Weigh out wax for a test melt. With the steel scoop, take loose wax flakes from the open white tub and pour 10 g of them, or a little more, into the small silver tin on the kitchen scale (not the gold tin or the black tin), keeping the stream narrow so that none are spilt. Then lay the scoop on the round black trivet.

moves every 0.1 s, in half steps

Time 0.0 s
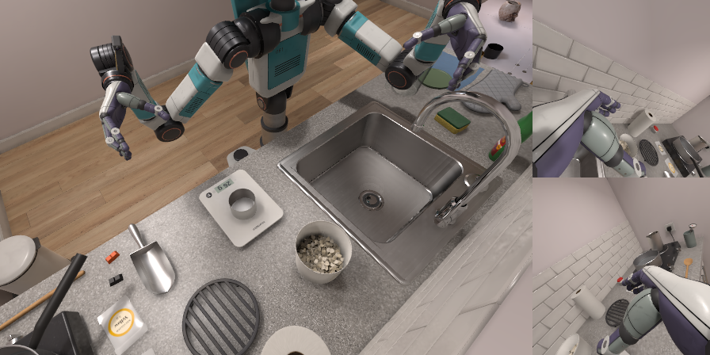C555 R435606353580535452448501415093t515490622i521603619m504605623r487605619l472601598e411668425 L580580370418533453447490584093t515510622i521397619m504395623r487394619l472398598e611637449

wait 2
Ri501500500r500493502l500498501
Ri502500500m501500500r500464501l501481507
Rm502500500r501442485l504457503
Rm502500500r503438464l509439482
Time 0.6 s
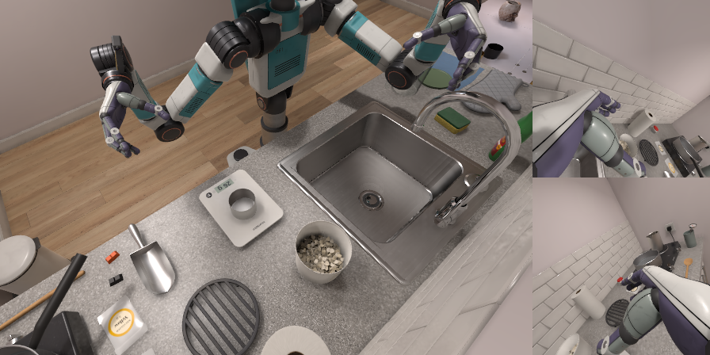C555 R435606353580535452448501415093t515490622i523603619m504605623r487584623l472591603e411668425 L580580370418533453447490584093t515510622i521397619m504395623r487394619l472398598e611637449

Ri501500500r504460461l509451468
Rr503483471
Rr501496487l503492483
Rl502498494
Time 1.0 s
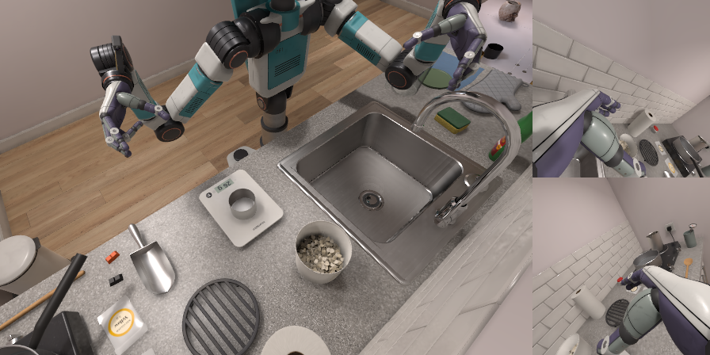C555 R435606353580535452448501415093t515490622i524603619m506605623r491532581l481533574e411668425 L580580370418533453447490584093t515510622i521397619m504395623r487394619l472398598e611637449

R499502498501500502500t500504500i500497501m500496500r500500497l502499497
R496504495504500505500t500507500i500494502m500493500
R494510492509502508500t500510500i500491503m500490500l501500499
R490518488515504511500t500511500i500492502m500489500
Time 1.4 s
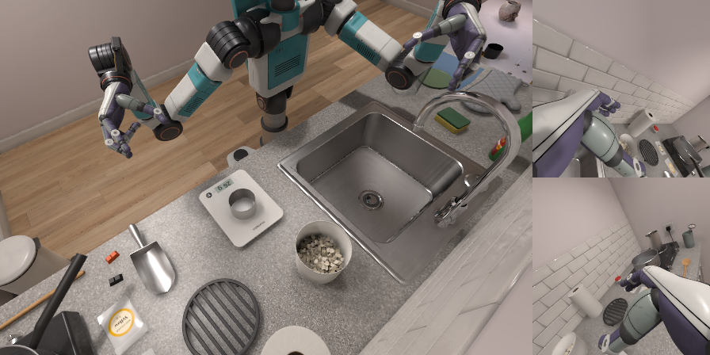C555 R434607352579540453447502415086t515497622i524598621m506599623r491532578l482532571e410666425 L580580370418533453447490584093t515510622i521397619m504395623r487394619l472398598e611637449

R485524482518504516500t500511500i500491502m500489500
R482528476524504519500t500512500i500491501m500489500
R483532473526504522500t500510500i500490501m500489500
R481534471528504524500t500507500i500489500m500489500
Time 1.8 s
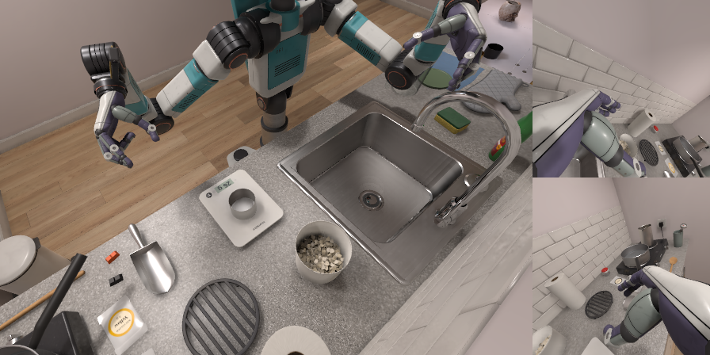C555 R430615347570558459444509418060t515510622i524586623m506585623r491532578l482532571e403659425 L580580370418533453447490584093t515510622i521397619m504395623r487394619l472398598e611637449

R481536471528506524500t500506500i500489500m500488500
R480536473528506524500t500505500i500489500m500489500e471450496
R480536473528506524500t500505500i500495500m500495500e464438504
R481538471528506524500t500506500i500495500m500497500e467438499 L500498503
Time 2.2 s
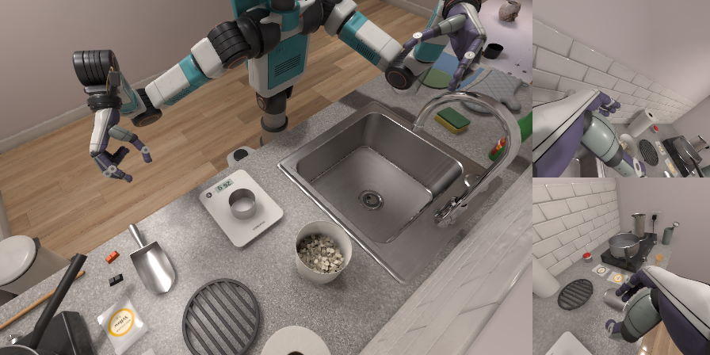C555 R425624341557577471439516423040t515517622i524574623m506572623r491532578l482532571e396647424 L580580370418533453447490584093t515510622i521397619m504395623r487394619l472398598e611637449

R483544470528506524500t500507500i500497500e480448485
R480548470526504525500t500501499i500496500m500496499r500499499l501500499
R478550471526504525500t501515495i499489498m500490497r500499496l501500497 L498498501
R481552471528506524500t500502500i500499500m501500500r500499500l501500500e497468466
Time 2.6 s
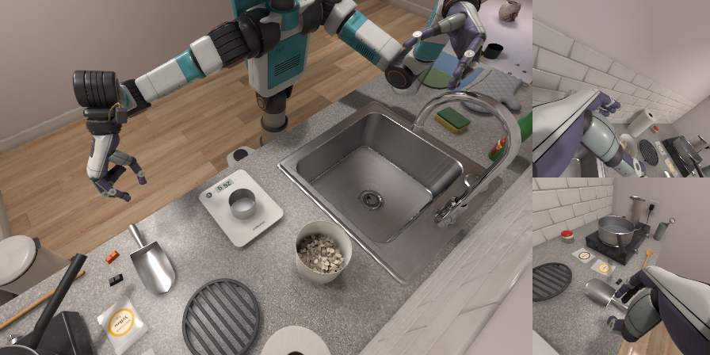C555 R421635334540591488433520429029t515524621i524568623m506568622r491531577l482532570e393637419 L580580371419533452447491584093t515510622i521397619m504395623r487394619l472398598e611637449

R483554470528506524500t500505500i500498500m500499500r499500500
R480556470526506522500t499495502i500505501m500505502r500500502
R478556471526506522500i500503500m500503501l500501501
R483554470525504524500
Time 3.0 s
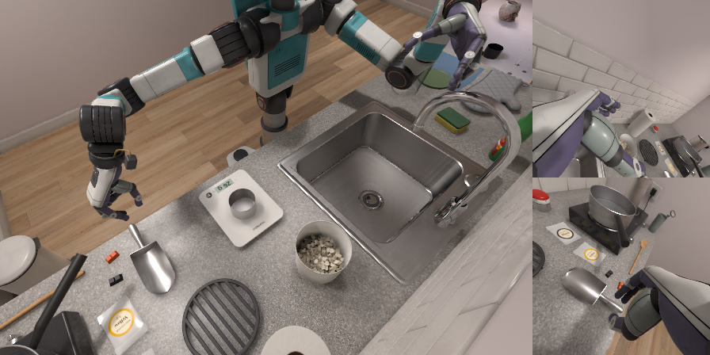C555 R416648328524597507426522437028t515526622i523569623m506569623r491531578l482532570e393629411 L580580370418533453447491584093t515510622i521397619m504395623r487394619l472398598e611637449

R485548473524504522500
R489540478520504517500 L500500503
R492530484513502513500
R494520490508502509500e509498479
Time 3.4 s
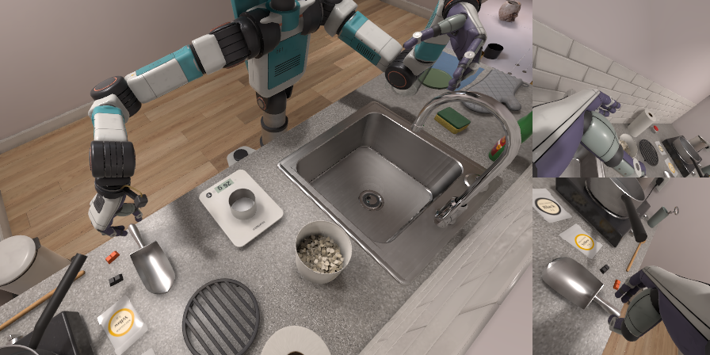C555 R413656324512597521422522442031t515524622i523570623m506570623r491531578l482533570e395623403 L580580370418533453447490584093t515510622i521397619m504395623r487394619l472398598e611637449

R496510495504502505500e507506489
R499502498501500502500
hold
R500498503
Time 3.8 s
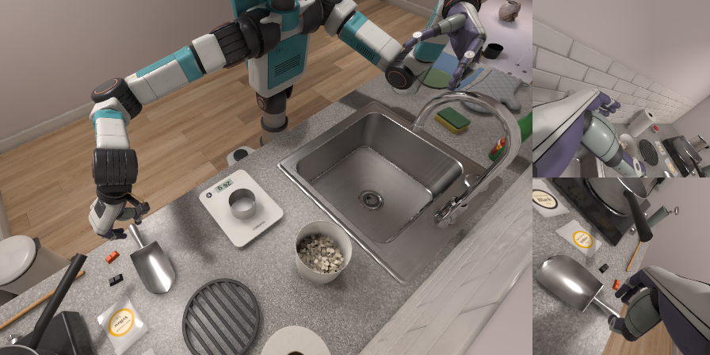C555 R412659323508597523421521443031t515524622i523570623m506570623r491531578l482533570e396624401 L580580370418533453447490584093t515510622i521397619m504395623r487394619l472398598e611637449

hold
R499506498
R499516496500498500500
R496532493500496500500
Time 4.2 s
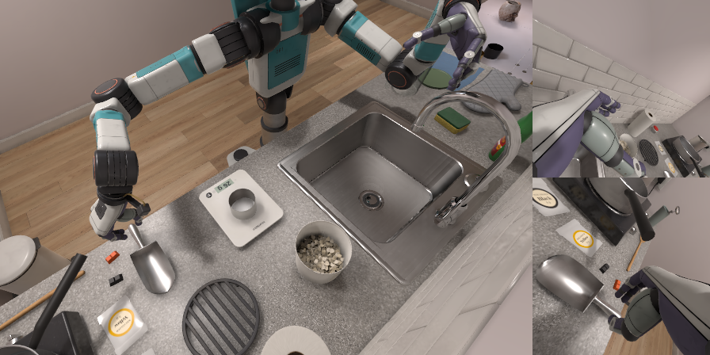C555 R412660323508597523421521442031t515524622i523570623m506570623r491531578l482533570e396624401 L580580370418533453447490584093t515510622i521397619m504395623r487394619l472398598e611637449

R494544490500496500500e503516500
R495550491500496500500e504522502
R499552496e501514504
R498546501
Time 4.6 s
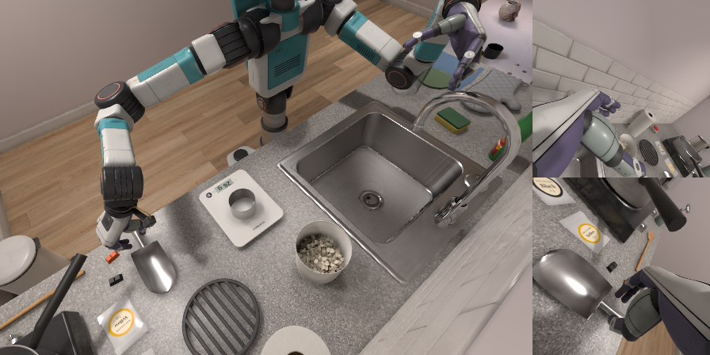C555 R411671321508597524423521440031t515524622i523570623m506571623r491531578l482533570e397627402 L580580370418533453447490584093t515510622i521397619m504395623r487394619l472398598e611637449

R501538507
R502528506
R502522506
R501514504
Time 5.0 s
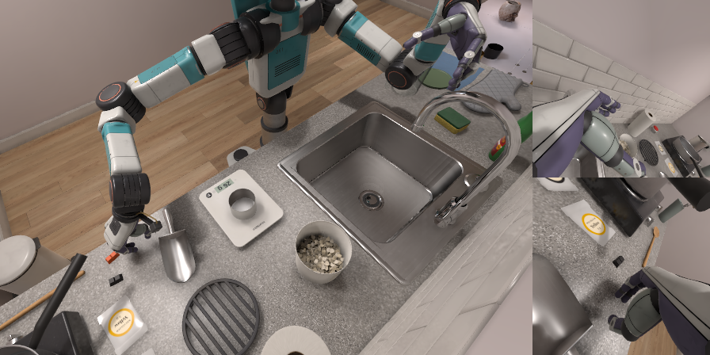C555 R411678322508597524423521440031t515524622i523570623m506571623r491531578l482533570e397629403 L580580370418533453447490584093t515510622i521397619m504395623r487394619l472398598e611637449

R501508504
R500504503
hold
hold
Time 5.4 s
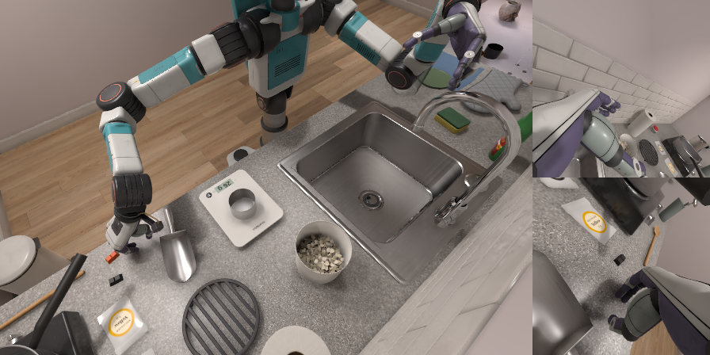C555 R411679322507597523423520440031t515524622i523570623m506571623r491531578l482533570e396629403 L580580370418533453447490584093t515510622i521397619m504395623r487394619l472398598e611637449

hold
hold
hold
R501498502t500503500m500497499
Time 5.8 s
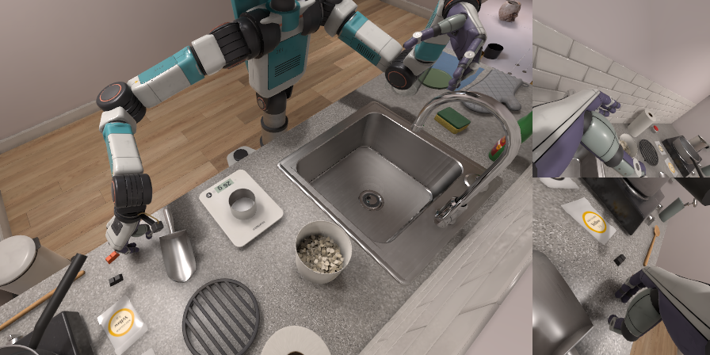C555 R411679322507597523423520440031t515524622i523570623m506571623r491531578l482533570e396629404 L580580370418533453447490584093t515510622i521397619m504395623r487394619l472398598e611637449

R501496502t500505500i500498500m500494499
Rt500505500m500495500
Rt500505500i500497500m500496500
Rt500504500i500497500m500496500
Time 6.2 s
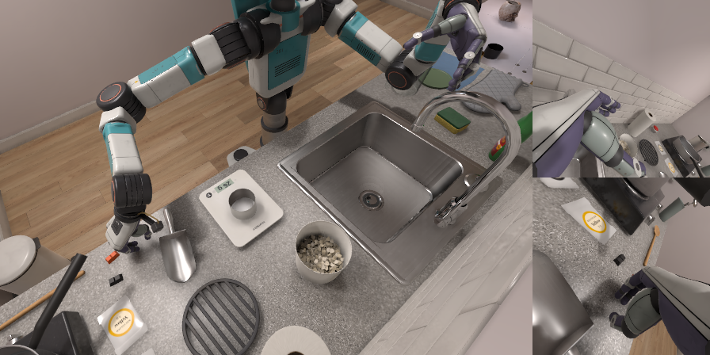C555 R411679322508597524423521440022t515529622i523568623m506565623r491531578l482533570e396629404 L580580370418533453447490584093t515510622i521397619m504395623r487394619l472398598e611637449

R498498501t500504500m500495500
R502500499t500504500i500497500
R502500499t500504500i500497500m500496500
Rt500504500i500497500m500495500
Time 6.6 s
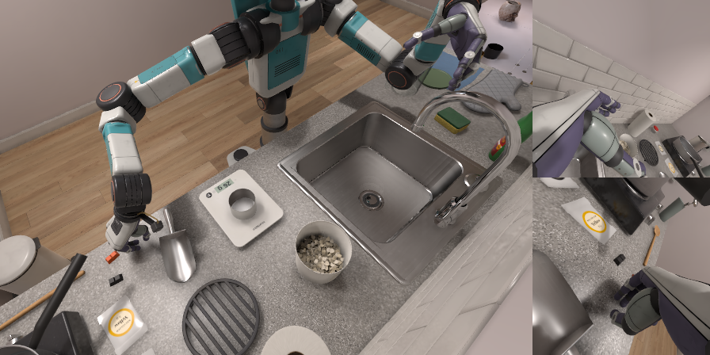C555 R411679322508597524423521440013t515534622i523565623m506560623r491531578l482533570e396629403 L580580370418533453447490584093t515510622i521397619m504395623r487394619l472398598e611637449

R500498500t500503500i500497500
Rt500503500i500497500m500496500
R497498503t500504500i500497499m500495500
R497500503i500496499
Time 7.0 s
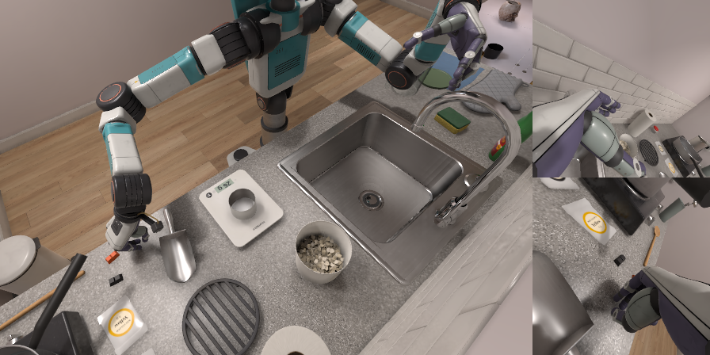C555 R411679322508597524423521440004t515538622i523561622m506554623r491531578l482533570e396629403 L580580370418533453447490584093t515510622i521397619m504395623r487394619l472398598e611637449

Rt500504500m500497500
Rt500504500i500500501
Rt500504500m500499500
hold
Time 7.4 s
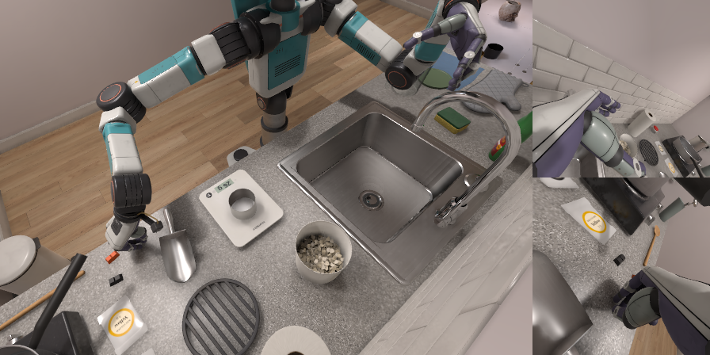C555 R411679322508597524423521440000t516542622i524559622m506552623r491531578l482533570e396629403 L580580370418533453447490584093t515510622i521397619m504395623r487394619l472398598e611637449

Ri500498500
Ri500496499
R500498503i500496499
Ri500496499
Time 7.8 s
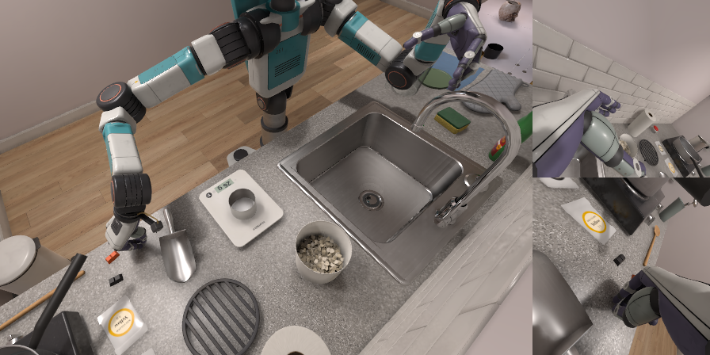C555 R411679322508597524423521440000t516543622i523556621m506552623r491531578l482533570e396629404 L580580370418533453447490584093t515510622i521397619m504395623r487394619l472398598e611637449

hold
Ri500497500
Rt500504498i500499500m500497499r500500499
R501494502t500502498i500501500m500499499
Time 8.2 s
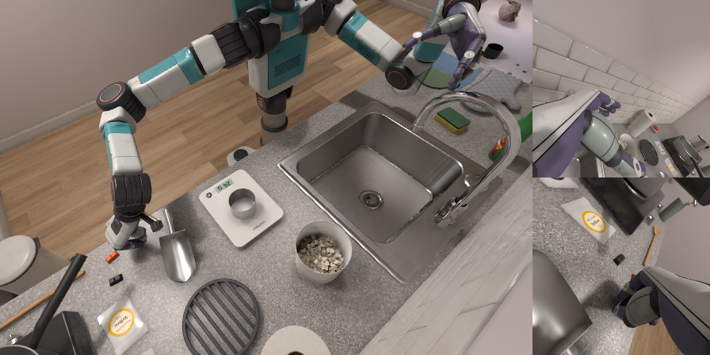C555 R411679322508597524423521440000t516543622i524554621m506552623r491531578l482533570e396629404 L580580370418533453447490584093t515510622i521397619m504395623r487394619l472398598e611637449

R501488502t499494500i501508502m500507500
R505478503t499485500i502514502m501516501
R508466506t499482501i500514502m500517500
R513458510500502500500t500487500i499510500
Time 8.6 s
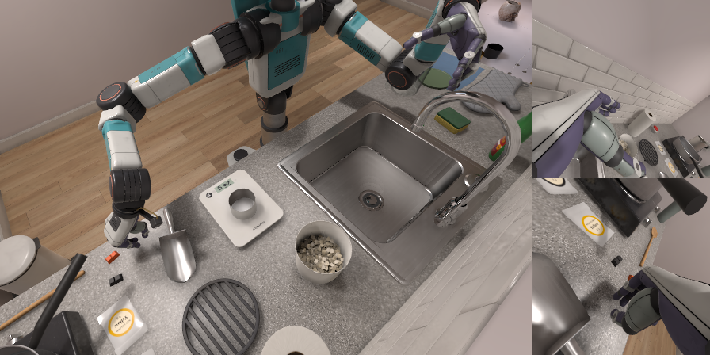C555 R412675323508597524423521440013t515535622i525564623m507562624r491531578l482533570e396629404 L580580370418533453447490584093t515510622i521397619m504395623r487394619l472398598e611637449

R522456513500506500500i499505500
R530464517500510500500e501486492
R537476519500514500500t500499500e502488490
R541490521500518500500e504494489
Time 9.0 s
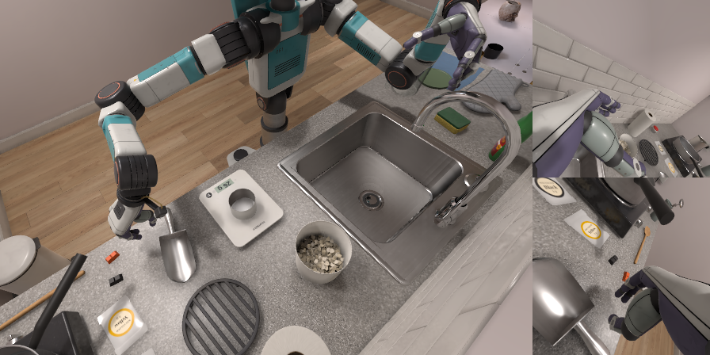C555 R419666327509597523418520446030t515525622i524571623m507570623r491531578l482533570e397627402 L580580370418533453447490584093t515510622i521397619m504395623r487394619l472398598e611637449

R544504521502520499500i500499500 L500500500
R541514521502520499500
R535520517500514500500
R523526515500510500500
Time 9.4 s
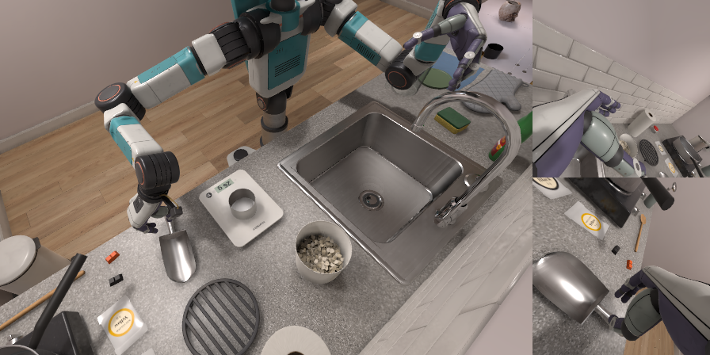C555 R428669331512597521412520458030t515525622i524570623m507570623r491531578l482533570e398627400 L580580370418533453447490584093t515510622i521397619m504395623r487394619l472398598e611637449

R512530511
R506530508
R505528506
R502524506
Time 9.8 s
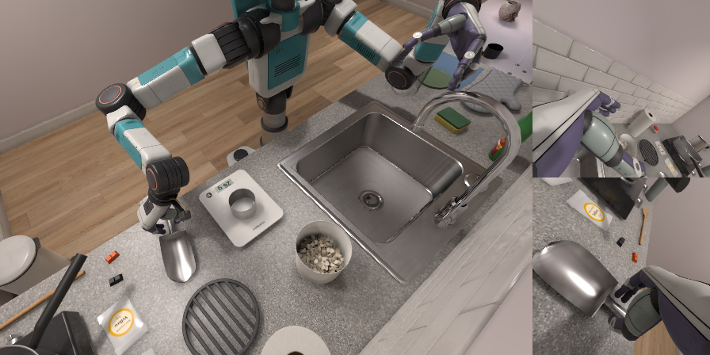C555 R430676333513597521411521460030t515525622i524570623m507570623r491531578l482533570e398628400 L580580370418533453447490584093t515510622i521397619m504395623r487394619l472398598e611637449

R501518504
R501510504
R501506502
R500502503
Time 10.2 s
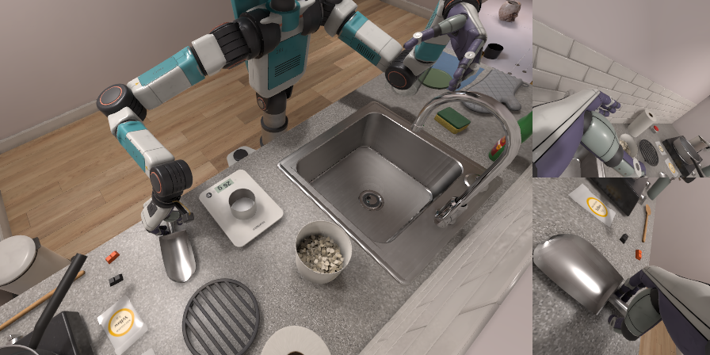C555 R430679333513597521411521459030t515525622i524570623m507570623r491531578l482533570e398629401 L580580370418533452447490584093t515510622i521397619m504395623r487394619l472398598e611637449

hold
R500500500
R498500501
hold
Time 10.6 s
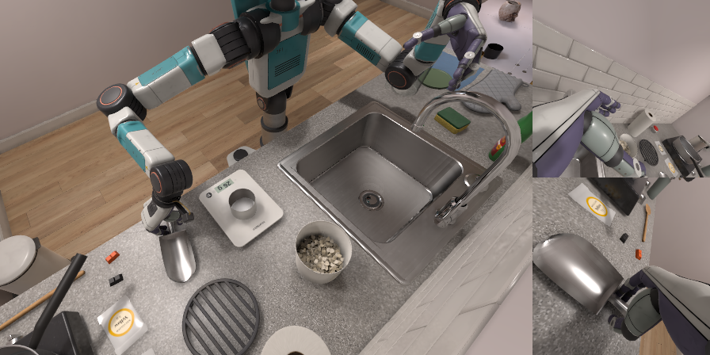C555 R430679333513597521411521460030t515525622i524570623m507570623r491531578l482533570e398629401 L580580370418533453447490584093t515510622i521397619m504395623r487394619l472398598e611637449

Rt500504500i500494500m500496500
R500496500t500505500i500492500m500495500
R503496500t500505500i500492499m500495500
Rt500505500i500493499m500495500
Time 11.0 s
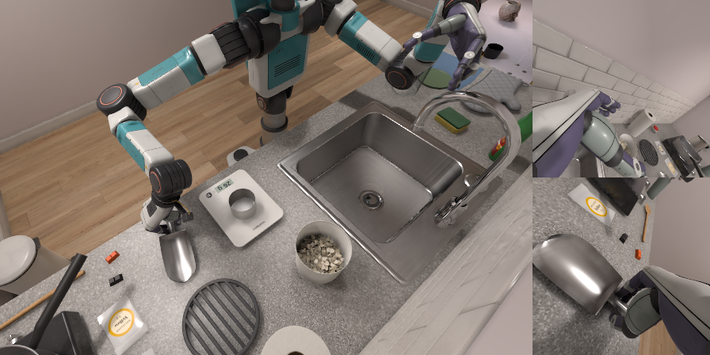C555 R430679333513597521411521460020t515529622i524563623m507566623r491531578l482533570e398629401 L580580370418533453447490584093t515510622i521397619m504395623r487394619l472398598e611637449

R500498500t500504500m500495500
Rt500504500m500495500
Rt500505500i500501500m500495500
Rt500499500m500495500
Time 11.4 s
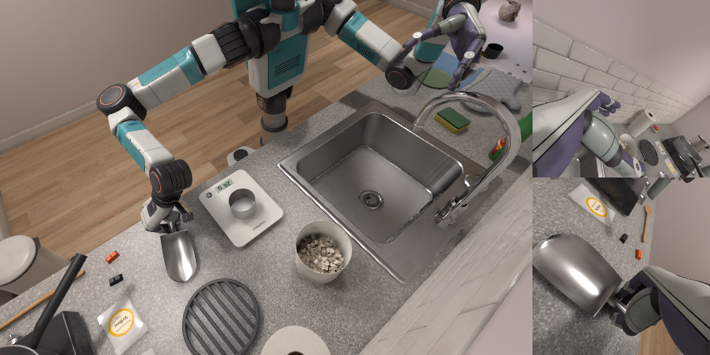C555 R430679333513597521411521460013t515532622i524560622m507560623r491531578l482533570e398629401 L580580370418533453447490584093t515510622i521397619m504395623r487394619l472398598e611637449

Rt500502499i499498499m500499499
Rt502516494i498491498m499493496r500500498l501499499
Rt504530486i497484495m499487493r500499496l501499496
Rt505537480i497480493m498482490r500499496l502499496
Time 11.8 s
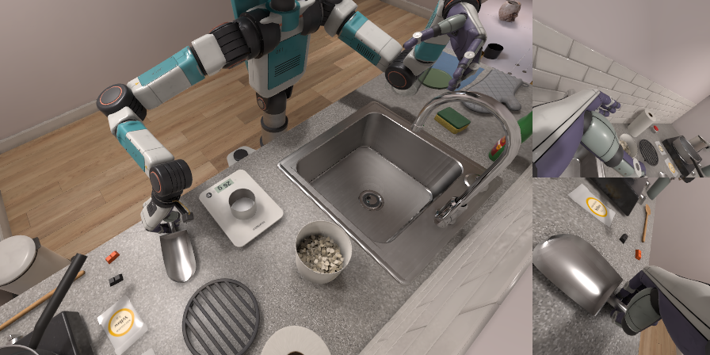C555 R430679333513597521411521460004t516538621i523557622m506556621r492531577l482532569e398629401 L580580370418533453447490584093t515510622i521397619m504395623r487394619l472398598e611637449

Rt504531482r500499496l502500496
Rt502524487i495483492m498489495r500499496l502500496
Rt503526485i493487494r500499496l501499496
Rt504527484i493486494m497489496r500499496l501499496
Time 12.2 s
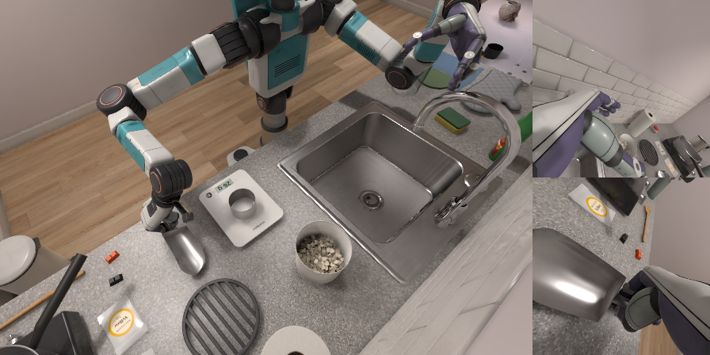C555 R430679333513597521411521460000t516545618i524552620m507549619r492530572l483531563e398629401 L580580370418533453447490584093t515510622i521397619m504395623r487394619l472398598e611637449

Rt505528483i495483492m498488494r500499496l501499496
R501494502497500500500i499479490r500499496l501500497
R503484500494502500500r500499496l500500497
R506472498489502499500i496481491r500500496e497498505
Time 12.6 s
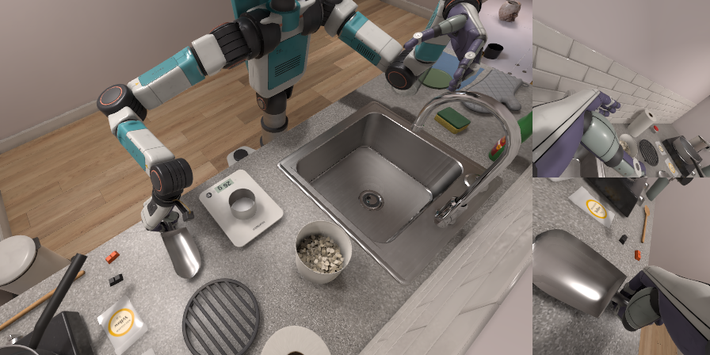C555 R431677333513597519411520460000t517546618i523553620m506547619r492529567l483530559e398629401 L580580370418533453447490584093t515510622i521397619m504395623r487394619l472398598e611637449

R506462498483502499500i496482492r500500496
R512456493479502497500
R523454484473504496500i496481491r500500497l501501500
R529454478468504496500
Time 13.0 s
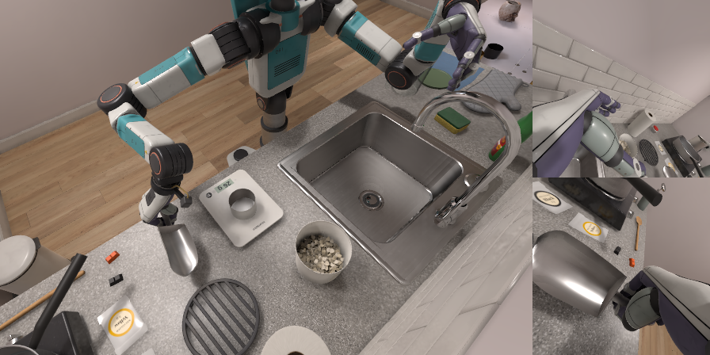C555 R433670331515599506410516459000t516546618i523553621m506546619r492529565l483530557e397630403 L580580370418533453447490584093t515510622i521397619m504395623r487394619l472398598e611637449

R532456476465504495500
R529460476466504497500t504528482i495483492
R528462477468504496500
R523470484473504496500
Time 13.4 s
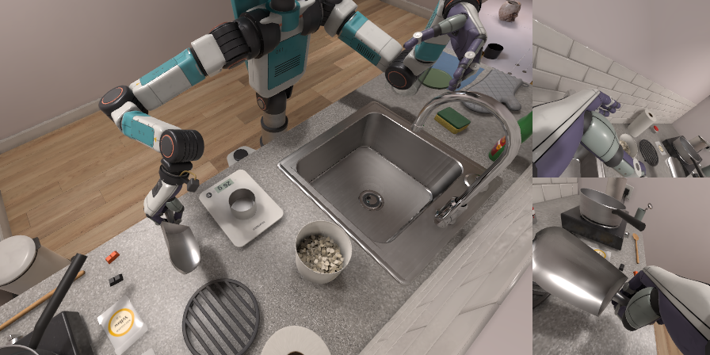C555 R440659324518596477409507459000t517547618i525552620m506546619r492529564l483531556e398631402 L580580370418533453447490584093t515510622i521397619m504395623r487394619l472398598e611637449

R517478489480504498500t504528482i494483492m499489494e499496498
R511486491486502499500i493483492e500492497
hold
R500498500t505528482i494481491m499489493
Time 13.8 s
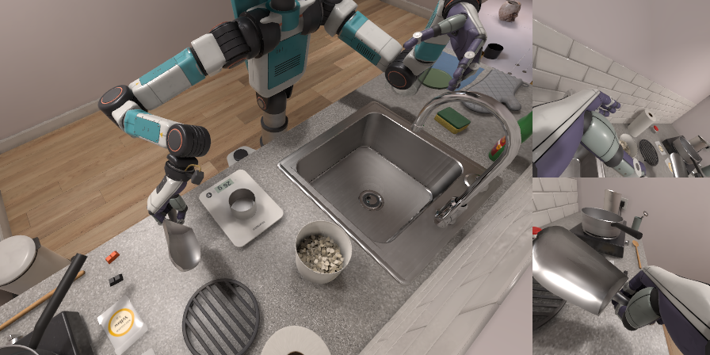C555 R443656322518593467409504460000t516547618i525553621m505546619r492529564l483531556e398630401 L580580370418533453447490584093t515510622i521397619m504395623r487394619l472398598e611637449

hold
hold
R501498502498498501500t505529482
R504496499494494502500
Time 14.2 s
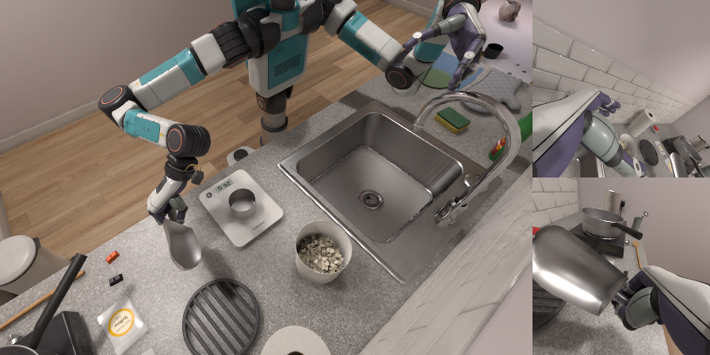C555 R443656322518593467409503459000t517547618i525552620m505545619r492529564l483531556e398630401 L580580370418533453447490584093t515510622i521397619m504395623r487394619l472398598e611637449

R506496495490490503500
R508494494485486504500t505529481m499488493
R512494493481482505500
R514492491478480505500m499488492
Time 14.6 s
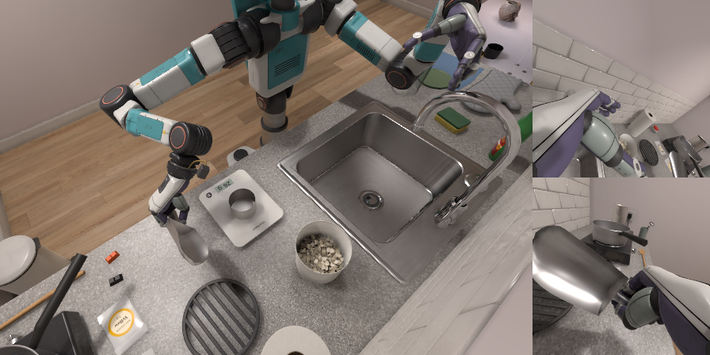C555 R445655320519589459414496450000t517548618i525552620m505545620r492529564l483531556e397632405 L580580370418533453447490584093t515510622i521397619m504395623r487394619l472398598e611637449

R515492490475476508500
R515492490474476509500
R517492489474476506500
R517492489474476506500e500534534
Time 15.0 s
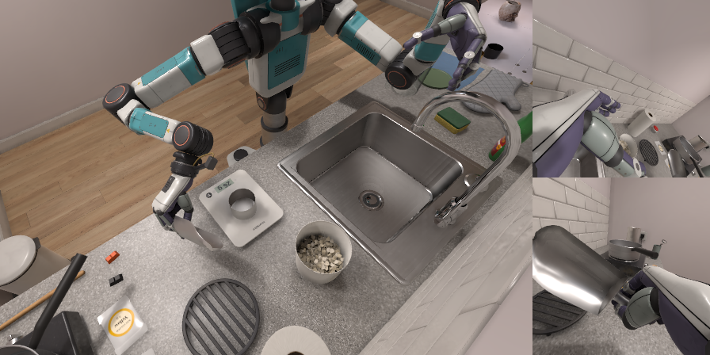C555 R448653317522583448423482439000t517548618i525552620m505545619r492529564l483531556e395635411 L580580370418533453447490584093t515510622i521397619m504395623r487394619l472398598e611637449

R515492490475476508500e501534533
R515492490475476508500t505530480
R515492487475476508500
R515492487474476506500
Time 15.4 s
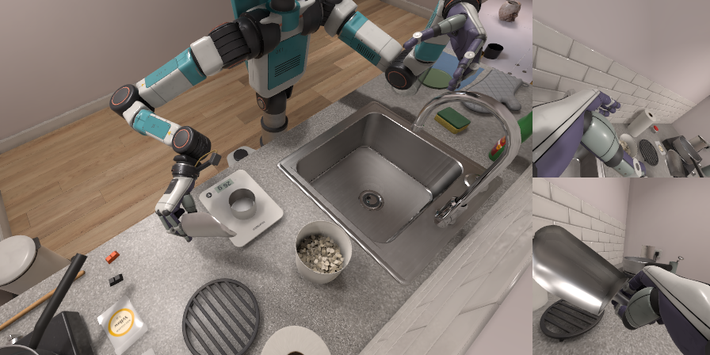C555 R453651313528572437439463430000t517548618i525552620m505545619r492529564l483531556e395641417 L580580370418533453447490584093t515510622i521397619m504395623r487394619l472398598e611637449

R517494489475476508500
R518490490474474509500
R521488490474476509500e501510517
R526484491475476511500e504510507
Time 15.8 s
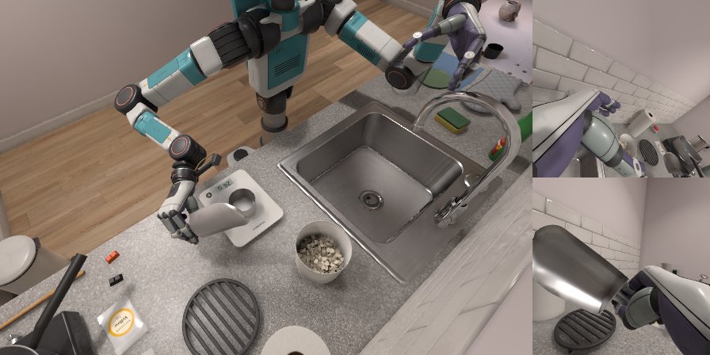C555 R457649310536561430456445429000t517548618i525552620m505545619r492529564l483531556e396644422 L580580370418533453447490584093t515510622i521397619m504395623r487394619l472398598e611637449

R533480493475478513500e506512498
R540476495476480515500e508514491
R546470496476480518500
R547468497475480521500t506530479i493481491m499488492
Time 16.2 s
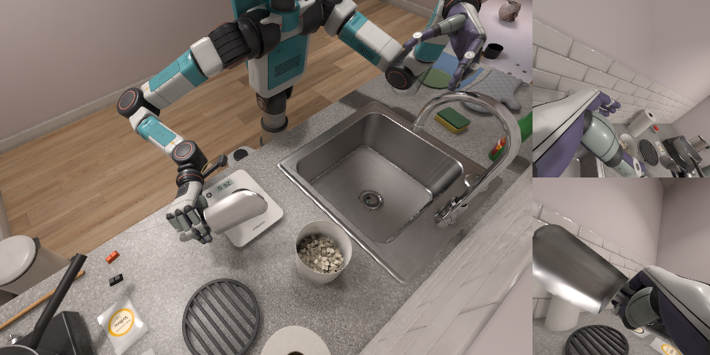C555 R466644309541552425475428436000t517548618i525552620m505545619r492529564l483531556e397647420 L580580370418533453447490584093t515510622i521397619m504395623r487394619l472398598e611637449

R548468499477480519500
R550466500476482518500
R550466500475482521500
R550466500475480521500e507494471
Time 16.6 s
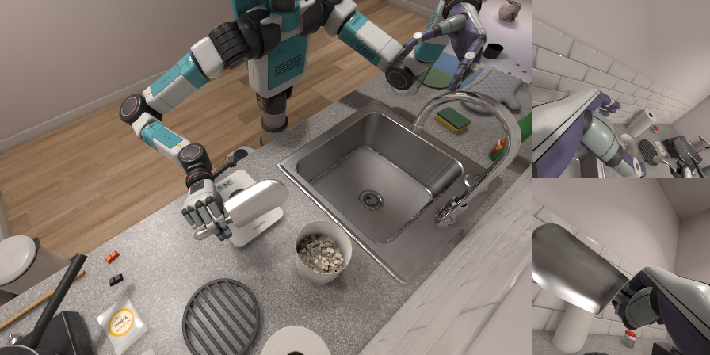C555 R476637308544546423494416446000t516548618i525552621m505545619r492529564l483531556e399648415 L580580370418533453447490584093t515510622i521397619m504395623r487394619l472398598e611637449

R550466500477480519500e508494470
R548468499477482519500e511498470
R546470498477482519500
R544468500479482518500
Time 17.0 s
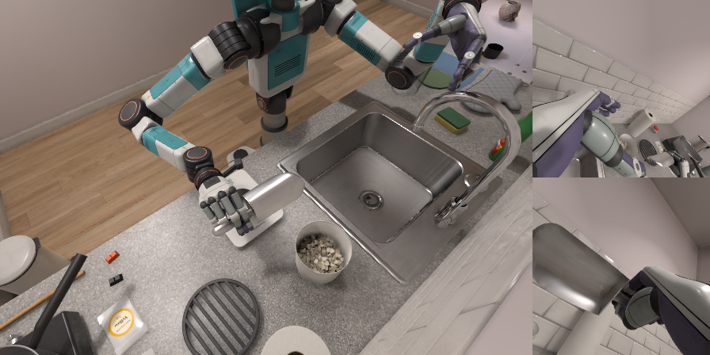C555 R489629308549538422517408466000t516548618i525552620m505545619r492529564l483531556e402647408 L580580370418533453447490584093t515510622i521397619m504395623r487394619l472398598e611637449

R546468498479482518500
R548468499477482519500t507531478m499487491
R551466499477482519500
R551466499477480519500
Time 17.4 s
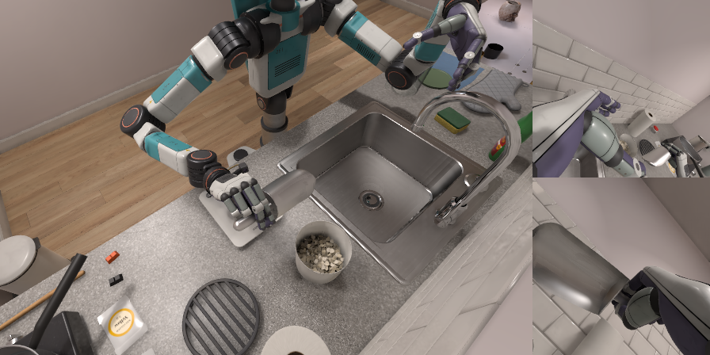C555 R498623307554533422532407483000t516548618i525552621m505545619r492529564l483531556e406647400 L580580370418533453447490584093t515510622i521397619m504395623r487394619l472398598e611637449

R551466499475480521500
R550466497475480521500
R548466499477480519500
R548466499477482519500
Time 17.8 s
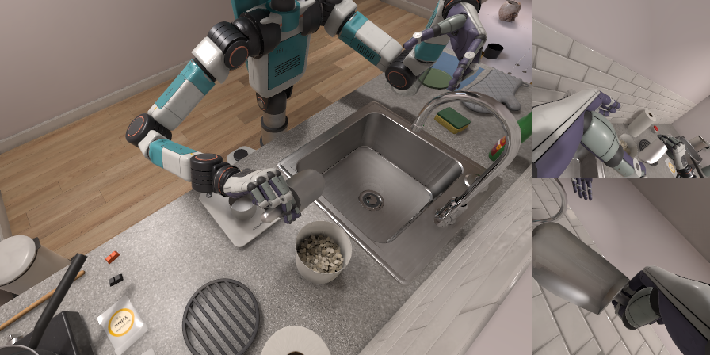C555 R512615307561527426549414509000t516548618i525552621m505545619r492529564l483531556e413647390 L580580370418533453447490584093t515510622i521397619m504395623r487394619l472398598e611637449

R548466499477482519500
R547468500477482519500e542498457
R545474501475482521500e542496460
R544478502475482521500
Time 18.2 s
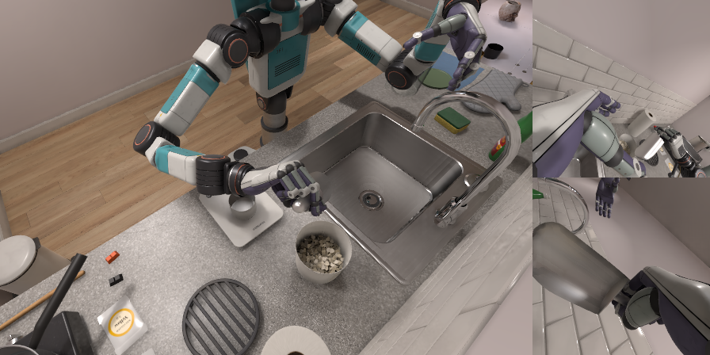C555 R523608306567524430559426532000t516548618i525552621m505545619r492529564l483531556e421646381 L580580370418533453447490584093t515510622i521397619m504395623r487394619l472398598e611637449

R538484505474484519500
R533492509474486519500
R532498510473488520500
R526500512471488519500
